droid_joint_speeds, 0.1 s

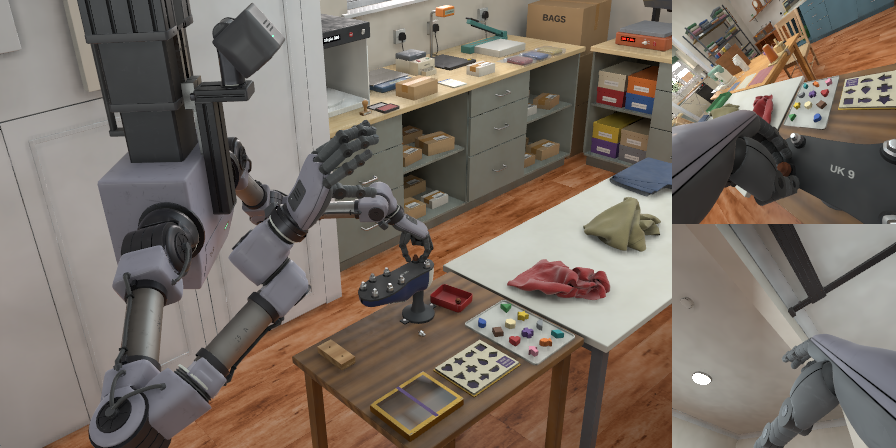R joints 14 71 139 -40 -35 125, 429 -272 830, 91 40 9, 0 -23 97, 96, tips 15 -12 123, 26 105 124, 5 106 125, -16 106 122, -40 102 103. L joints 1 44 91 40 -56 6, 487 533 189, -1 1 -100, -100 -7 1, 24, tips 16 -27 124, 22 -66 126, 5 -67 125, -11 -40 66, -27 -38 59. Torso joints 579. Base. Camera 514 -1243 1232, -13 88 -46, 99 11 -7

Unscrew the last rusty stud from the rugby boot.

[0.02, -0.03, -0.01, 0.03, 0.03, -0.04, 0.00, 0.000, 0.000, 0.000, 0.000, 0.000, 0.000, 0.000, 0.000, 0.000, 0.000, 0.000, 0.000, 0.000, 0.000, 0.000, 0.61, 0.10, -0.74, 1.53, -0.71, -2.68, 0.74, 0.000, 0.000, 0.000, 0.000, 0.000, 0.000, 0.000, 0.000, 0.000, 0.000, 0.000, 0.000, 0.000, 0.000, 0.000, 0.000, 0.000, 0.000, 0.00]
